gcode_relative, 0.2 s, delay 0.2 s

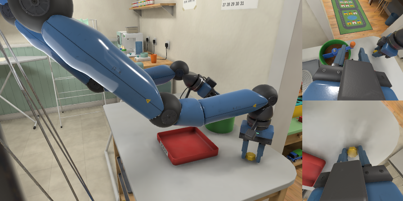R 606 -433 16, 0 0 -100, 43 -90 0, 36. L 657 -267 149, 62 -52 -59, -64 -76 0, 42. Base. Camera -9 -698 476, 54 75 -39, 81 -59 -2

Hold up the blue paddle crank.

T1 G91 G1 X0.6 Y-0.1 Z6.6 A0.0 B0.0 C0.0 S46.1
T2 G91 G1 X2.7 Y-2.8 Z-3.4
